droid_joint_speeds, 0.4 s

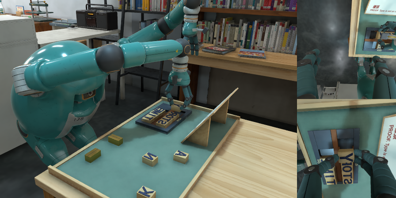R joints 148 16 -89 59 113 -89 73, 516 159 808, 0 0 -100, 100 0 0, 35, tips 0 -27 145, 12 25 146, -12 25 146. L joints 160 94 -89 98 -63 115 -48, 464 340 974, 0 0 -100, 0 -100 0, 126, tips 0 75 145, 12 -74 147, -12 -74 147. Torso joints 229. Base. Camera 953 -725 1242, -51 77 -39, 83 56 1

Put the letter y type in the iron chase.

[-0.01, 0.01, 0.00, 0.02, -0.01, 0.02, 0.01, 0.84, 0.000, 0.000, 0.000, 0.000, 0.000, 0.000, 0.000, 0.000, 0.000, 0.00, 0.00, 0.00, 0.00, 0.00, 0.00, 0.00, 0.00, 0.000, 0.000, 0.000, 0.000, 0.000, 0.000, 0.000, 0.000, 0.000, 0.000, 0.000, 0.000, 0.000]
